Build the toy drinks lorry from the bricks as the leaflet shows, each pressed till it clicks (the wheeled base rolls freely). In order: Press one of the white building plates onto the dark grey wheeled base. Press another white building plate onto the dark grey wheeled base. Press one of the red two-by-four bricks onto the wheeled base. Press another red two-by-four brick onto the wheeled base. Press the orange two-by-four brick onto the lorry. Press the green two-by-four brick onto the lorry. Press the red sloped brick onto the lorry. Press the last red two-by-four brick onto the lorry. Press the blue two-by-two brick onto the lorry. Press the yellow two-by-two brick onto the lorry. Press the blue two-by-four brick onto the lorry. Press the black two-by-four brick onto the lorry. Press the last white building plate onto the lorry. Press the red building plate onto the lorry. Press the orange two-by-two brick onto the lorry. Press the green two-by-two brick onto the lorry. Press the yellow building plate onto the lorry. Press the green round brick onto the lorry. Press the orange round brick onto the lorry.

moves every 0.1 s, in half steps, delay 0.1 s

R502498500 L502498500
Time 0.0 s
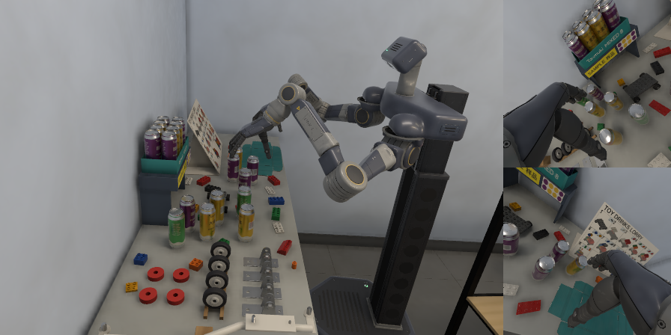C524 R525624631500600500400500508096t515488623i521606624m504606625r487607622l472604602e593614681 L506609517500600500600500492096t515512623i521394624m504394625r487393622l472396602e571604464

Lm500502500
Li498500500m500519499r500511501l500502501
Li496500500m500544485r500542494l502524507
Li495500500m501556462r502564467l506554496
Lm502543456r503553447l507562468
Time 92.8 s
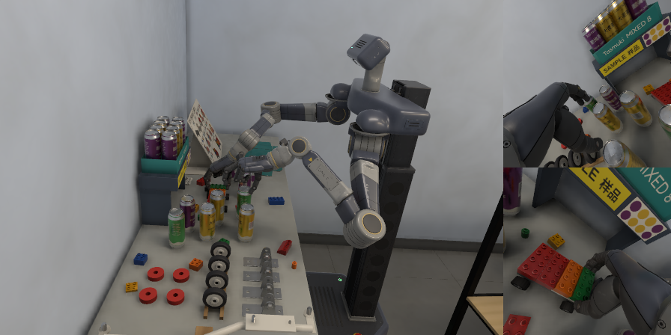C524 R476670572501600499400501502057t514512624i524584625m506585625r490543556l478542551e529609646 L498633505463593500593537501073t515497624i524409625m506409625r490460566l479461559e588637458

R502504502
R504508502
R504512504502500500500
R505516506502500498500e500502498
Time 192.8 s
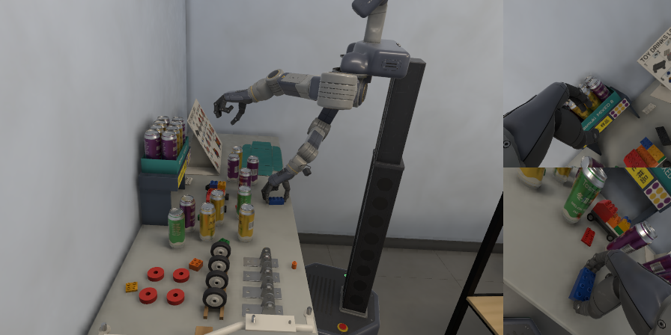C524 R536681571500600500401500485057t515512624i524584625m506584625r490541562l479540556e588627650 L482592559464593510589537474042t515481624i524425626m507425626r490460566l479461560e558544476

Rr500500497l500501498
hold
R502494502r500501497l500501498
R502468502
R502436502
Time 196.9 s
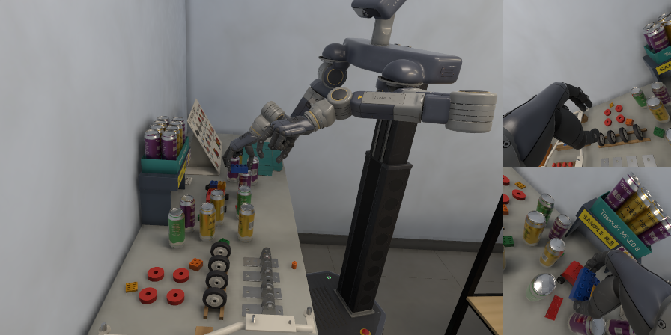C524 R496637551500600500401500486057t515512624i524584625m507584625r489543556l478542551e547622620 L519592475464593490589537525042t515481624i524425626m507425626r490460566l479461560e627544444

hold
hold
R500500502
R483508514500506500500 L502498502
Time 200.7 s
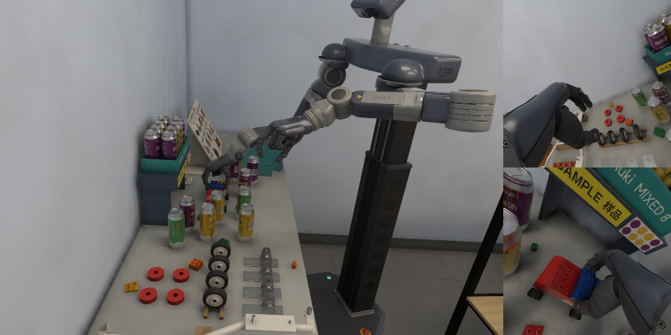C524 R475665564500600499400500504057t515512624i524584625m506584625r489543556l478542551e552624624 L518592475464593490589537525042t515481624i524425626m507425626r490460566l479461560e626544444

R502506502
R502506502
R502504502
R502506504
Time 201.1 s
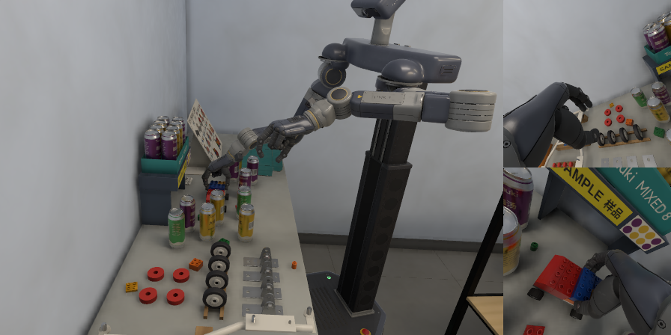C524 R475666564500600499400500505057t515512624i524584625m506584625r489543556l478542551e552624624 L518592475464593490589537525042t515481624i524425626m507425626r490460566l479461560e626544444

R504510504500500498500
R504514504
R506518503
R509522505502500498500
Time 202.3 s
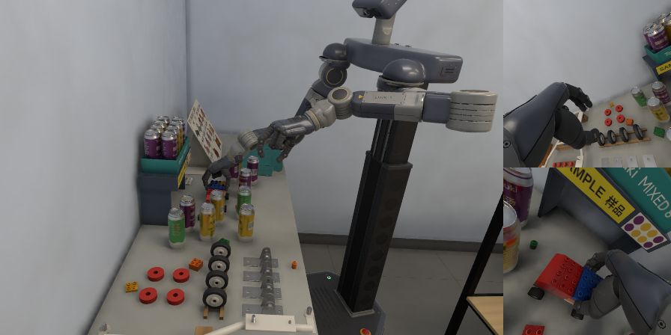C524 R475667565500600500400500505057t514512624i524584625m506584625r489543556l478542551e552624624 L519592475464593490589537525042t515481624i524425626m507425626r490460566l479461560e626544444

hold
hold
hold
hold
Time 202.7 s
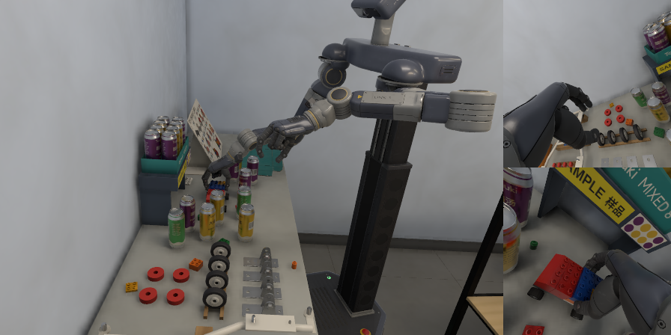C524 R475667565500600499400500505057t515511624i524583625m506584625r489543556l478542551e553624624 L518592475464593490589537525042t515481624i524425626m507425626r490460566l479461560e626544444

hold
hold
R504504500t502527495i499487499m500487497
R504506500t500506500i500497500m500497500
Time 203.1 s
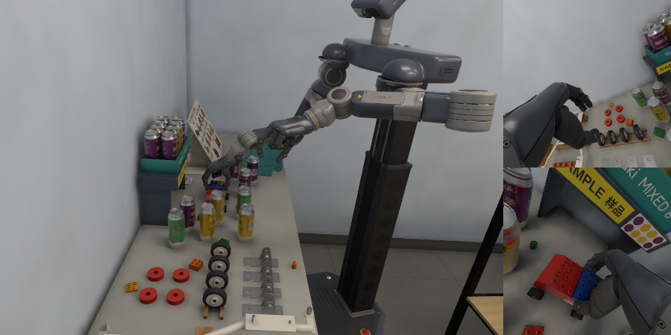C524 R475667564500600499400500505057t515511624i524584625m506584625r489543556l478542551e553624624 L518592475464593490589537525042t515481624i524425626m507425626r490460566l479461560e626544444

R504502502498500498500t500499500i500501500m500501500
R504498504t500498500i500502500m500502500
R504496502t500497500i500503500m500503500
Rt500494500i500504500m500504500r500500501l500500501
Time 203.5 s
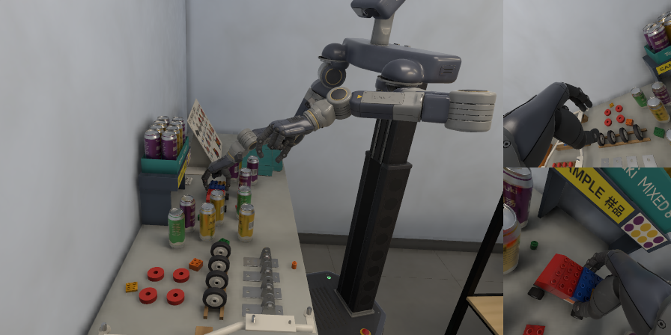C524 R475667564501600499400501505063t515509624i525587625m507587625r489543556l478542551e553625624 L518592476464593490589537525042t515481624i524425626m507425626r490460566l479461560e626544444

R502494502t500491500i499509500m500509500r500499502l501498503
R502490502t500494500i499507500m500507500r500498506l500499503
R500470502t500498500i499502500m500502500r500499504l501498505
R500454502i500497500m500497500l500499503
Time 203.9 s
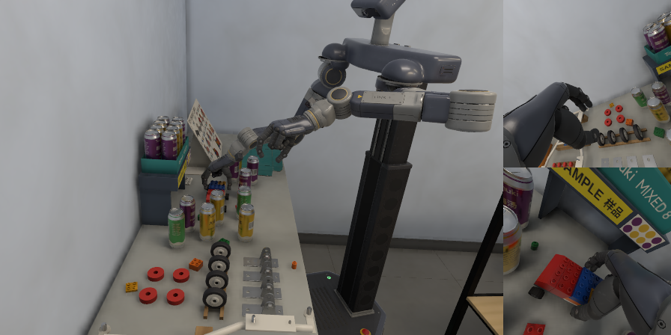C524 R475664564501600499400501505078t514501624i524594625m507594625r490541561l478540555e552624624 L518592475464593490589537525042t515481624i524425626m507425626r490460566l479461560e627544444

R500464502r500500502
Rl500500502
Rr500500502l501500502
Rr500500502
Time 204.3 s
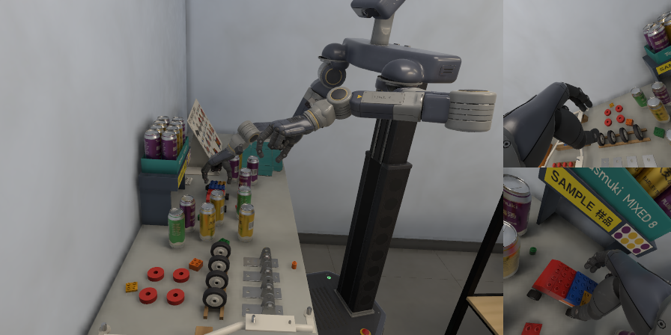C524 R475659564501600499400501505074t514502624i524591625m507591625r490541563l478539558e551624624 L518592475464593490589537525042t515481624i524425626m507425626r490460566l479461560e626544444

Rr500500502l501500502
Rr500500502
hold
R500500504r500499501
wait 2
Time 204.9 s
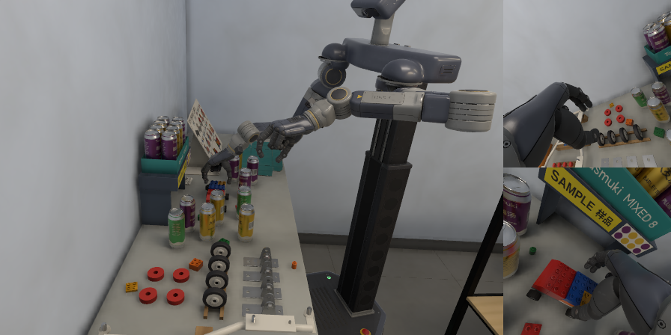C524 R475659565501600499400501505074t514502624i524591625m507591625r490540566l479539559e551624624 L518592475464593490589537525042t515481624i524425626m507425626r490460566l479461560e626544444

hold
R499476512500504500500t501499500i500501500m500501500
R495456529500512500500
R484470564500526500500
R477502593502538500500
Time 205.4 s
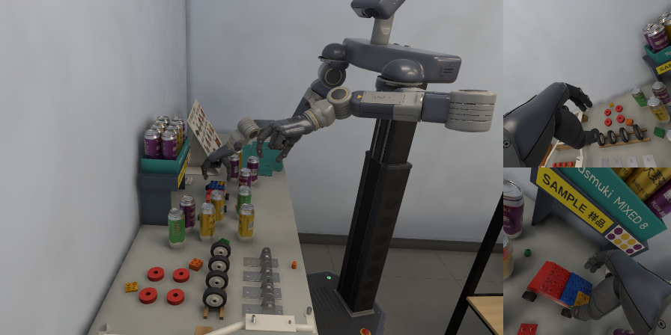C524 R474654569500600499401500511075t515502624i524592625m507592625r490540566l479539559e551623625 L518592475464593490589537525042t515481624i524425626m507425626r490460566l479461560e626544444

R477538597502540500500e514504517
R479564580500534500500
R488570547500520500500
R498562518
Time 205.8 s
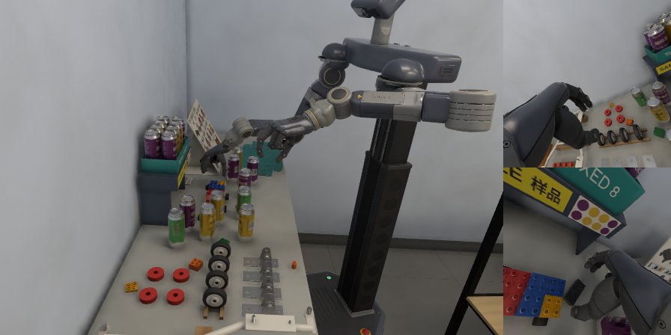C524 R469664587501600499407501537075t515501624i524592625m507592625r490540566l479539559e555625627 L518592476464593490589537525042t515481624i524425626m507425626r490460566l479461560e626544444

R503534506
R502510502
hold
hold
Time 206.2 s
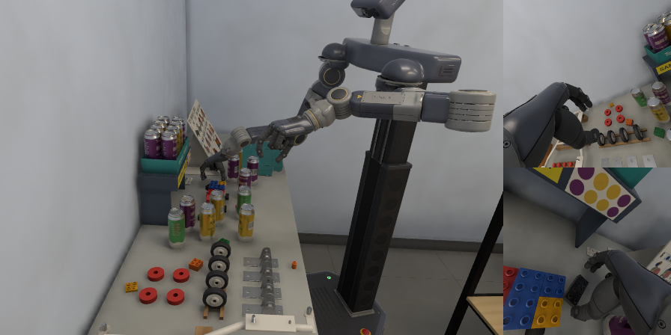C524 R468670588500600499408501538075t515501624i524592625m507592625r490540566l479539559e556625627 L518592475464593490589537525042t515481624i524425626m507425626r490460566l479461560e626544444

R503510506500512500500
R503522510500522500500
R503526510500524500500
R503528508500522500500
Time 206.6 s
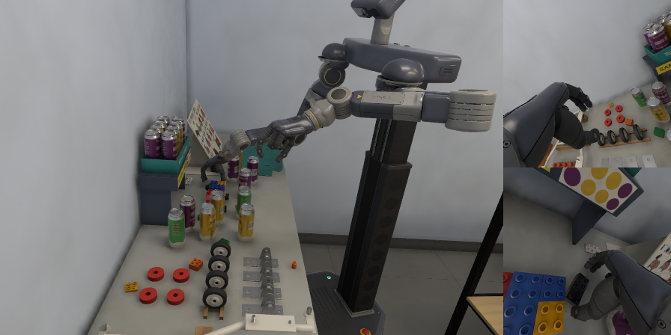C524 R469674590501600499413501550075t515501624i524592625m507592625r490540566l479539559e555625625 L518592476464593490589537525042t515481624i524425626m507425626r490460566l479461560e626544444

R503530506500514500500
R500530504
R500522502
R502512502
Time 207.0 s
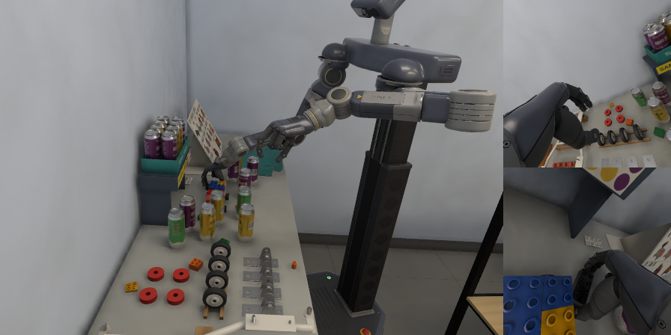C524 R469680590501600499417501555075t515501624i524592625m507592625r490540566l479539559e554625624 L518592476464593490589537525042t515481624i524425626m507425626r490460566l479461560e626544444

R502504502
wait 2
Rt500505500i500495500m500496500
Rt500506500i500494500m500495500
Ri500494500
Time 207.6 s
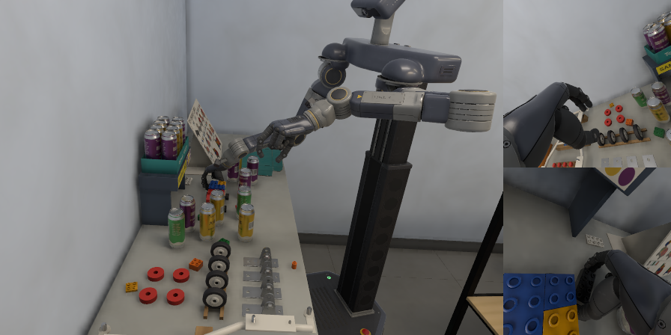C524 R469681590501600499417501555071t515503624i524590625m507590625r490540566l479539559e554625624 L518592476464593490589537525042t515481624i524425626m507425626r490460566l479461560e626544444

Rt500505500i500494500m500495500
Rt500505500i500495500m500495500
Rt500505500i500495500m500495500
Rt500499500i499500500m500495500
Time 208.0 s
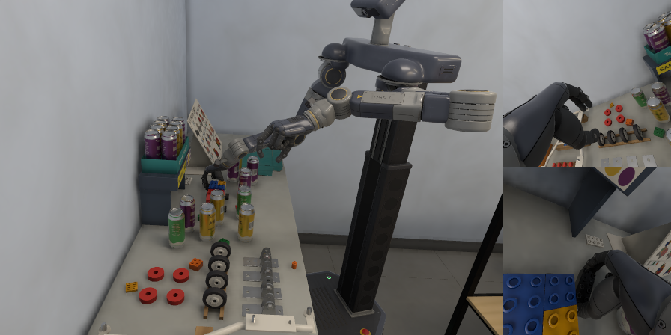C524 R469681590501600499416501555061t515508624i524584625m507584625r490540566l479539559e554625624 L518592476464593490589537525042t515481624i524425626m507425626r490460566l479461560e626544444

Rt500508500i499496500m500497499
Rt501524497i499489499m499491498r500501498l500500498
Rt502539492i499482498m499485496r500500497
Rt503540491i499480498m499482496l501500497
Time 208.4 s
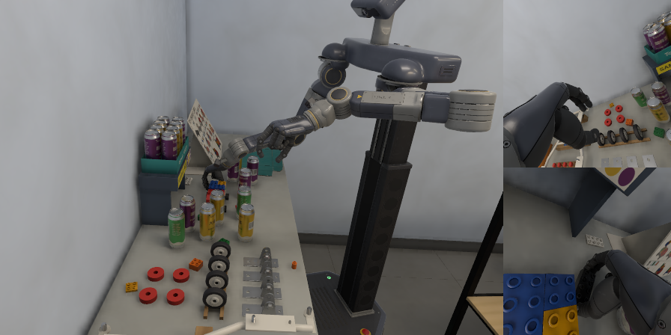C524 R469681590501600499416501555058t515510624i523583625m506583625r490541564l478539558e554625624 L518592476464593490589537525042t515481624i524425626m507425626r490460566l479461560e626544444

Rt503540490i499478497m500480495r500500497
Rr500500497l501501498
Rl501500498
Rr500500497l500500498
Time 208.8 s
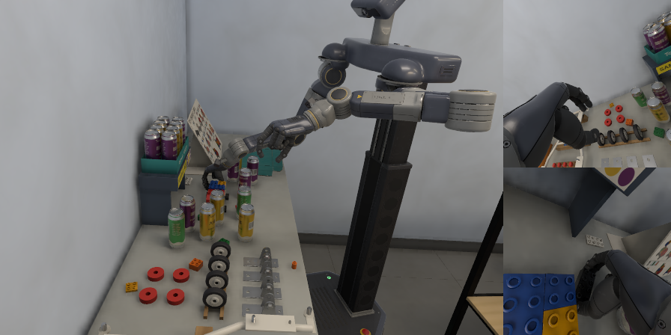C524 R469681590501600499417501555057t515511624i524583626m507583625r490540561l479540555e554625624 L518592476464593490589537525042t515481624i524425626m507425626r490460566l479461560e626544444

R502496502
R502472502r500501497l500500498
R500442502
R500416502t504540490r500501498l500501498
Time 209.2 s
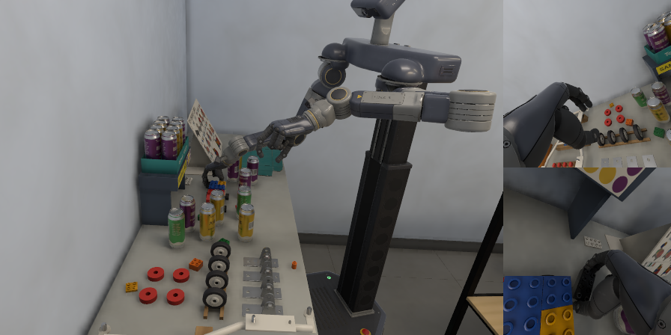C524 R469675590501600499417501555057t515511624i524583626m507583625r490541558l479540553e554625624 L518592476464593490589537525042t515481624i524425626m507425626r490460566l479461560e626544444

R502400498500498500500e477488508
R504406480500490500500
R510426455500478498500r500501499l500501499
R515454424500466498500
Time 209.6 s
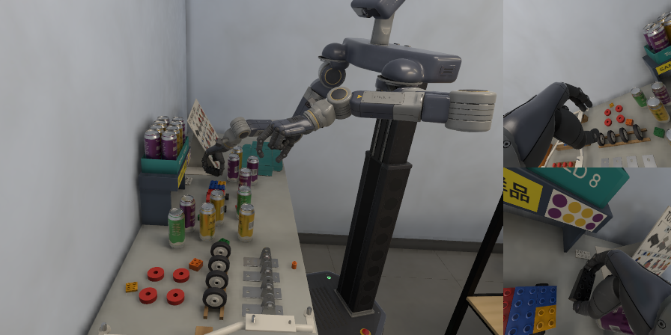C524 R470655585501600499412501548057t515511624i524583626m507583625r490541557l478541552e549623625 L518592476464593490589537525042t515481624i524425626m507425626r490460566l479461560e626544444

R519480402500456500500
R520498394498452500500r499501499
R519508400498456500500
R515520426498466500500e487492487
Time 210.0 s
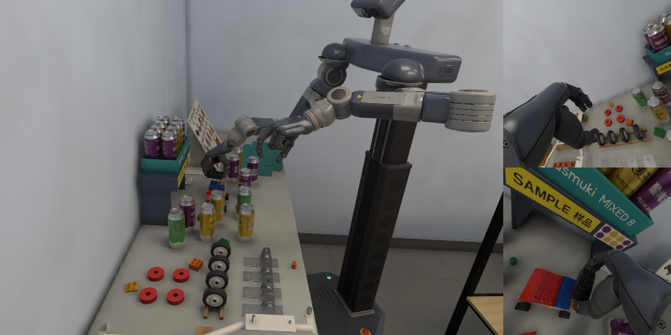C524 R473654563501600499401501516057t515511624i524583626m507583625r490542556l478541551e546621620 L518592475464593490589537525042t515481624i524425626m507425626r490460566l479461560e626544444

R512528455498478500500
R506520481498490500500
hold
hold
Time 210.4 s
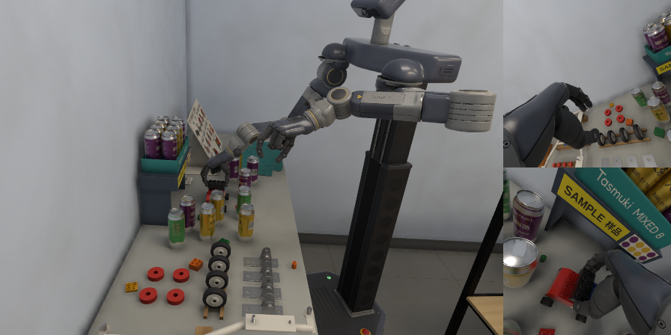C524 R475658556501600499400502506057t515511624i524583626m507583625r489542556l478541551e545620619 L518592475464593490589537525042t515481624i524425626m507425626r490460566l479461560e626544444

hold
R500512504
R498524504498500500500
R500520504
hold
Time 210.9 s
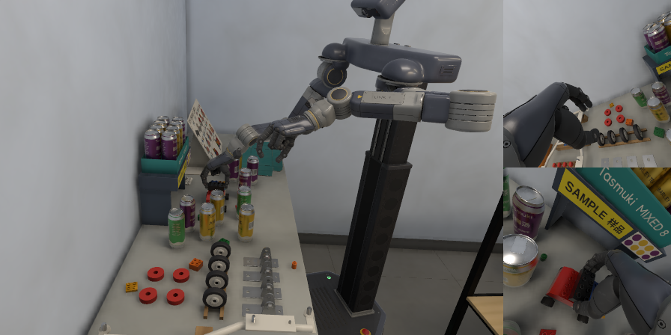C524 R474661556502600498400502506057t515511624i524583626m507583625r489542556l478541551e547621619 L518592475464593490589537525042t515481624i524425626m507425626r490460566l479461560e626544444

hold
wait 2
Rt505540489i497478496r500501500
hold
R500500502
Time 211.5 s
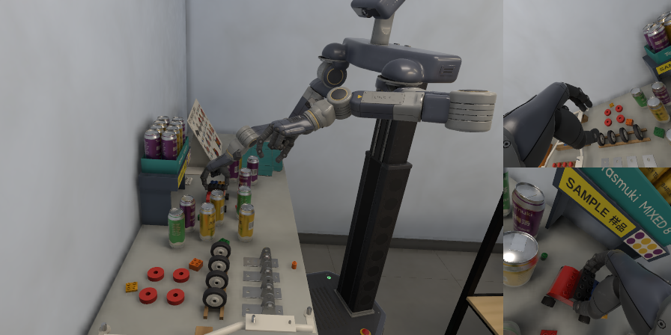C524 R474662556501600498400502506057t516511624i524583625m507583625r490543556l478541551e547621620 L518592475464593490589537525042t515481624i524425626m507425626r490460566l479461560e626544444

R500502502
R502504502
R502506502
R502506502
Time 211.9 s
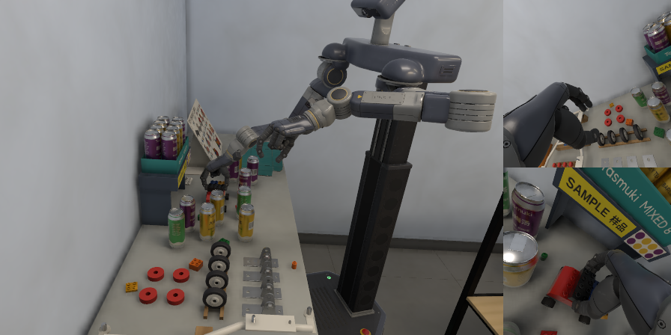C524 R474662556501600498400501506057t517511624i523583625m507583625r490543556l478541551e547621619 L518592475464593490589537525042t515481624i524425626m507425626r490460566l479461560e626544444

R502510504t502540490m499481496
R504514504500500498500
R507518505502502496500
R507522505
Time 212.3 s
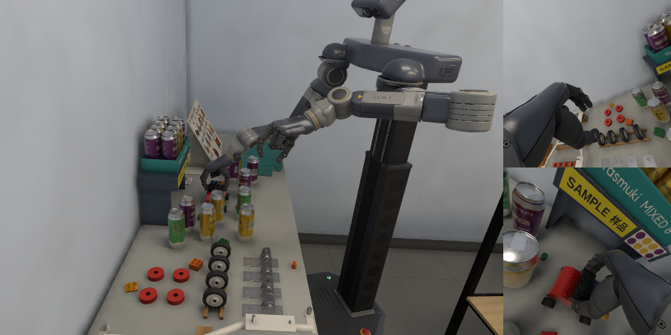C524 R474662556501600498400501506057t517510624i523582625m506582624r490543556l478541551e547621619 L519592475464593490589537525042t515481624i524425626m507425626r490460566l479461560e626544444

R509526505
R509530505502500496500
R511534507
R511538507501500494500
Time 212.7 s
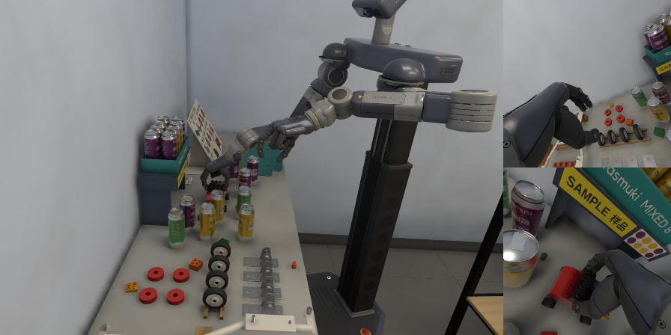C524 R474663556500600499400500506057t517510624i523582625m506582624r490543556l478541551e547621619 L519592475464593490589537525042t515481624i524425626m507425626r490460566l479461560e626544444

R498502502500500500500
R500500502500500498500
R500502500
hold
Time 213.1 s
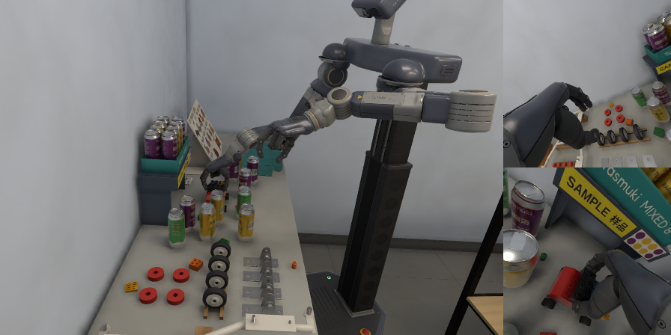C524 R474663556501600499400501506057t517510624i522582625m506582625r490543556l478541551e547621619 L518592475464593490589537525042t515481624i524425626m507425626r490460566l479461560e626544444

hold
hold
hold
hold
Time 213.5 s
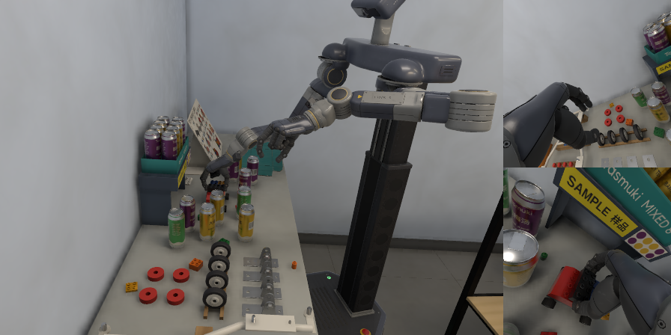C524 R474663556501600499400501506057t517510624i522582625m506582625r490543556l478541551e547621619 L518592475464593490589537525042t515481624i524425626m507425626r490460566l479461560e626544444

hold
R502500502
R504496502498500498500
R504492504
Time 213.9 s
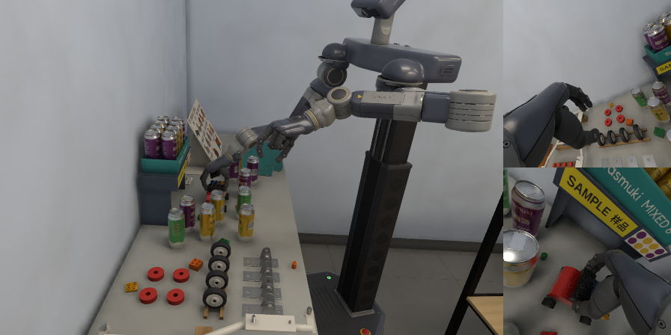C524 R474663556501600498400501506057t517510624i522582625m506582625r490543556l478541551e547621619 L518592475464593490589537525042t515481624i524425626m507425626r490460566l479461560e626544444

R500492504
R500494502
hold
hold
